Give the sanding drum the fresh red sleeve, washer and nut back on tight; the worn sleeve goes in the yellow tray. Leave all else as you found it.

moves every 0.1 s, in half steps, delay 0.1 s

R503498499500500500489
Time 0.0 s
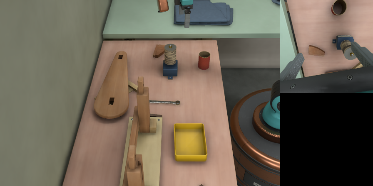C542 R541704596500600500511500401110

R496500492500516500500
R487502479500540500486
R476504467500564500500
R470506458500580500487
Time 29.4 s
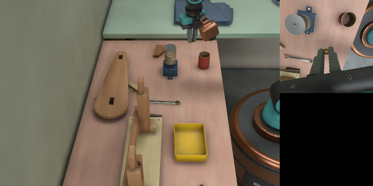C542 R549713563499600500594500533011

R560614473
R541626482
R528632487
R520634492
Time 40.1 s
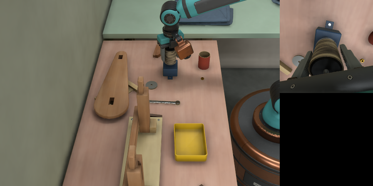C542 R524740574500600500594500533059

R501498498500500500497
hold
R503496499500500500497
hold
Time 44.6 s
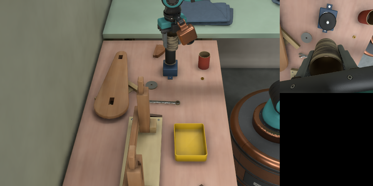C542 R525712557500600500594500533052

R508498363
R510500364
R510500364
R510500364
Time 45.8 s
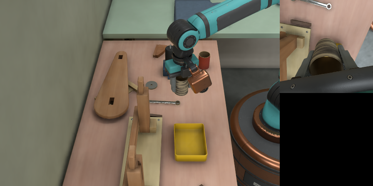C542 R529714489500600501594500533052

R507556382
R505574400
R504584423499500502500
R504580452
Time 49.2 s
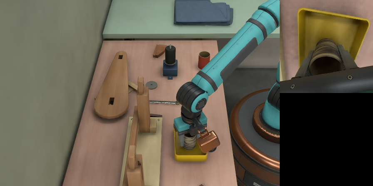C542 R534756461500600500594500533052

R502472501
R501450503
R501418503
R501392503
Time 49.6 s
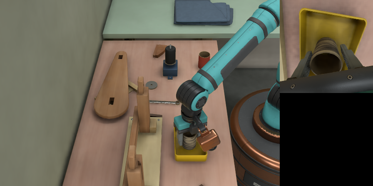C542 R534752461500600500594500533064

R502374501500498500500
R504370508500496500500
R513396542500494500500
R522432582500492500503
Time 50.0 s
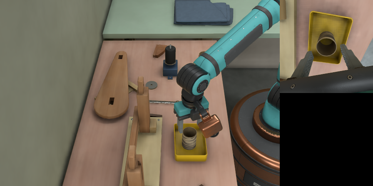C542 R534733462500600500594500534064

R531464615
R535484627500494500500
R536492633500494500500
R536496633500492500500
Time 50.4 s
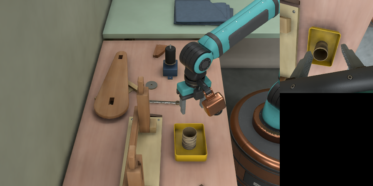C542 R538725475500600500593500537067

R536498636
R535498634503494499500
R535500634503494499500
R536498633503492499503
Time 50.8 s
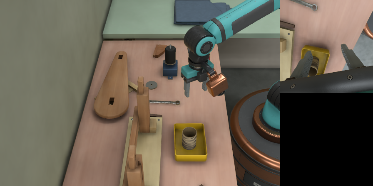C542 R543725497500600499591501541067

R538498634
R538498634502494501500
R535498634502494501500
R535498634502492501500
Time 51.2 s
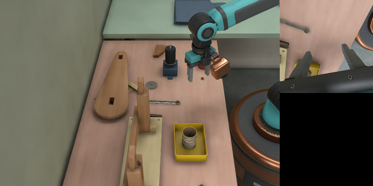C542 R550724522500600500589500545070

R536500633501494498500
R536500633501494498500
R536504633503494499500
R535508634503494499500
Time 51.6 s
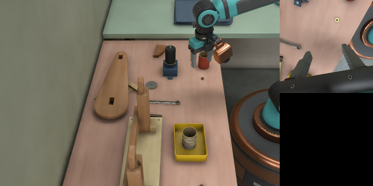C542 R555724544500600499588500548070

R536514633502494501500
R535522630502494501500
R532538621503494499500
R528550606503494499500
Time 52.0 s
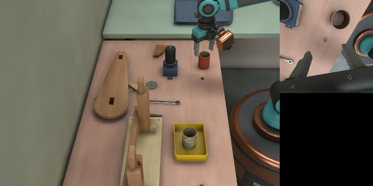C542 R561727566500600499586501552070

R519556576
R513552545503496499500
R505536521
hold
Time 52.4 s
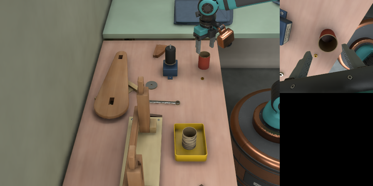C542 R564735580500600499584501554070

hold
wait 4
R503500499
R504500498
hold
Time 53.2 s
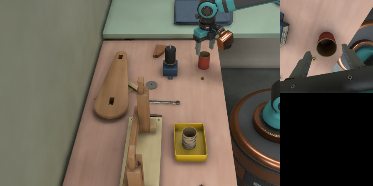C542 R564738581500600500584500555070

R501498498
hold
hold
R503514499
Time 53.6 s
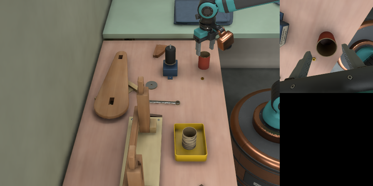C542 R565738581500600500584500555070

R503530499500500500497
R503548499
R502556501
R502550501499500502497
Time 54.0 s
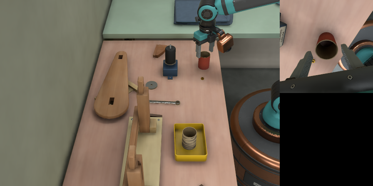C542 R565742581500600500584500555067

R503540499
hold
R503510499
hold
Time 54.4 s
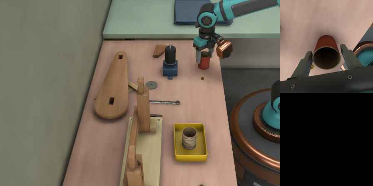C542 R565750581500600500584500555064

R500500500500500500497
R500498500500500500496
R500498500500500500497
hold
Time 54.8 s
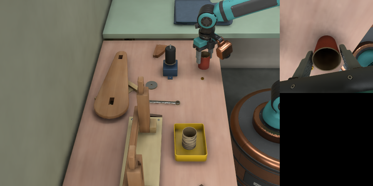C542 R565750581500600500584500555060

R503498499500500500497
hold
R503498499500500500497
hold
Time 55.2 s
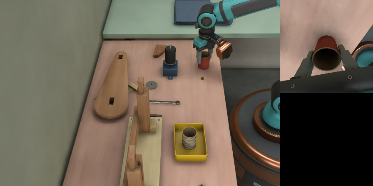C542 R565750581500600500584500555055

R502498501500500500497
hold
hold
hold
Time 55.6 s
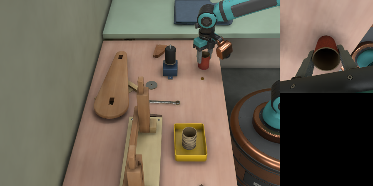C542 R565750581500600500584500555051

R501478498
R501454498
R501422498
R500398500
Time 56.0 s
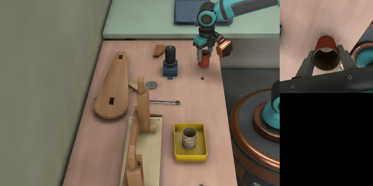C542 R565746581500600500584500555051

R494380498
R489372498
R479372495
R466374494
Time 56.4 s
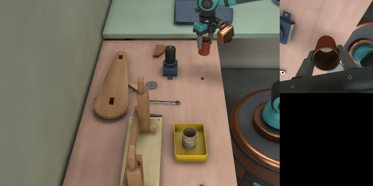C542 R563727581500600500584500555051

R445386492
R424400487
R402428484
R387456482
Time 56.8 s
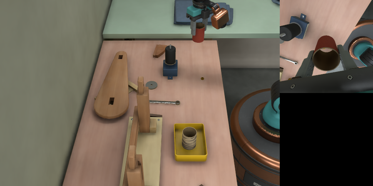C542 R554708579500600500584500555051

R376480479
R375498481
R391520482
R414540485
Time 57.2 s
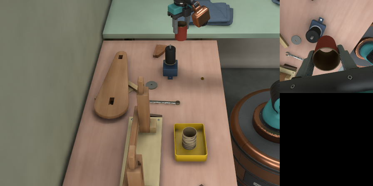C542 R533705576500600500584500555051

R447550489
R476548496
R494534498
hold
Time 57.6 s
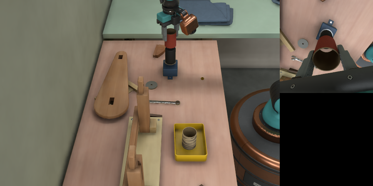C542 R524713574500600500584500555051

hold
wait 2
R503504499
R503512499
R503520499
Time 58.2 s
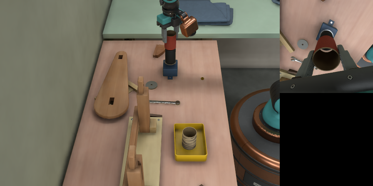C542 R524715574500600500584500555051

R503524499
R501526498
R501534498
R500542500
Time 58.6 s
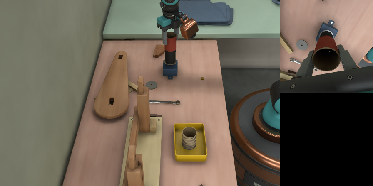C542 R524718574500600500584500555052

R500544500
R501542498
R501544498
R501544498
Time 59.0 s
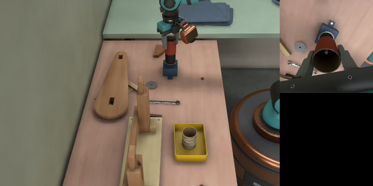C542 R524724574500600500584500555052

R501544498
R501540498
R500538500
R500538500
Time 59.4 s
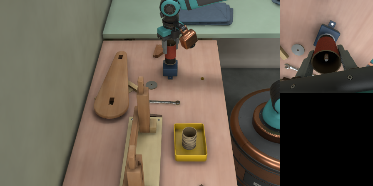C542 R524730574500600500584500555052

R500532500
R503520499
hold
hold
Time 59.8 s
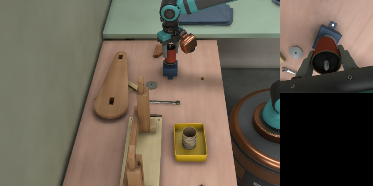C542 R524735574500600500584500555051

hold
hold
R501508498
R501514498
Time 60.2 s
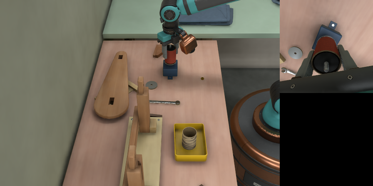C542 R524736574500600500584500555051

hold
hold
hold
R501506498500500500517
R501500498
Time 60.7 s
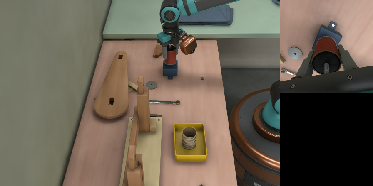C542 R524737574500600500584500555051

R502476501
R503444499
R503412499
R499388497
